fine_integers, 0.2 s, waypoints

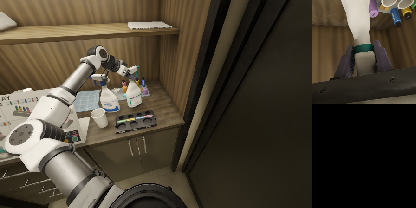R 887 36 310, 42 -53 -74, 79 62 0, 32. Base. Camera 254 -13 648, 74 -12 -67, -16 -99 0
88683,3613,30964,10683,21998,-4109,3247,0,0,0

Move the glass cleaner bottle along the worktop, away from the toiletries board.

87573,-3295,30973,10616,22025,-3978,2522,-3,6,-2
